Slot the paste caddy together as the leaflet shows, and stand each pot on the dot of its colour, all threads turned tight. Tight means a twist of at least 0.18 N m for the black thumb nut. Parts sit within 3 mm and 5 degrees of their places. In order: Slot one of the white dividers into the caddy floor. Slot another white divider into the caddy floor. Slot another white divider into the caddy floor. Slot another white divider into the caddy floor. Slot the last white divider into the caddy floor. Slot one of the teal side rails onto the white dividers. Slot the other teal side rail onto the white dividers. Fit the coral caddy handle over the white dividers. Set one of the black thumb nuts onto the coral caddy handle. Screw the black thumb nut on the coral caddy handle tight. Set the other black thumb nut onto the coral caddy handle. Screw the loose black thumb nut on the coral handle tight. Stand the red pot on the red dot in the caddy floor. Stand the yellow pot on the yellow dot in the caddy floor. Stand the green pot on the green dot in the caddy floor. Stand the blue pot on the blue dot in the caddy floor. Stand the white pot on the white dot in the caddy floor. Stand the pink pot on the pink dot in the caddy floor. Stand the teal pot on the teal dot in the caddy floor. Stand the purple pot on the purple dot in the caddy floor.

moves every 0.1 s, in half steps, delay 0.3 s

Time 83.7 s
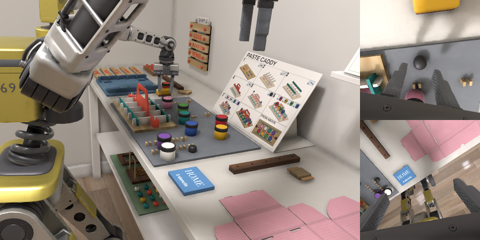C522 R538525413500600500503500400110e493488359 L492611609500600500600500506043e435538569

L498538501
L498544499
L500538500
L502524501
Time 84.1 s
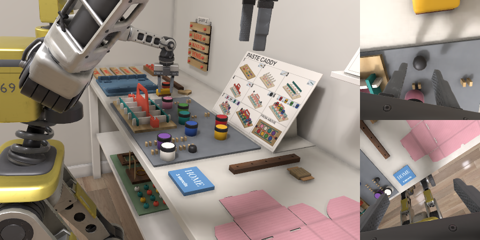C522 R538525413500600500503500400110e493488359 L492611609500600500600500507043e435539569

hold
hold
L500498500501500498460
L498500499500500500460
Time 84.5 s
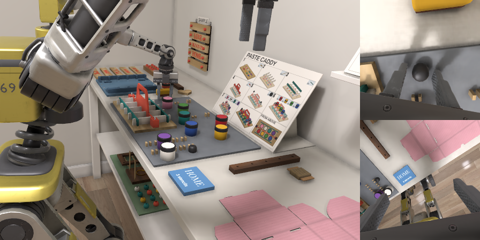C522 R538525413500600500503500400110e493488359 L492621609499600500600501507043e437541569

L500500500500500500464
L500500500
hold
hold
